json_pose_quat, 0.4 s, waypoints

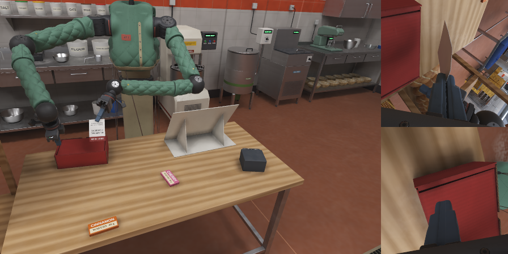R 872 -365 144, -31 -3 -95, -95 -9 31, 0. L 809 -177 234, 71 -39 -59, 65 3 76, 0. Base. Camera 1998 68 841, -86 18 -48, 17 98 6
{"right": {"position": [0.872, -0.365, 0.144], "rotation": [0.116, 0.731, -0.664, -0.104], "gripper": 0.000}, "left": {"position": [0.809, -0.177, 0.234], "rotation": [0.425, 0.676, 0.580, 0.162], "gripper": 0.000}, "base": [0.000, 0.000, 0.000]}

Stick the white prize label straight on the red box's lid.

{"right": {"position": [0.872, -0.365, 0.143]}, "left": {"position": [0.779, -0.270, 0.198], "rotation": [0.425, 0.669, 0.586, 0.167]}}
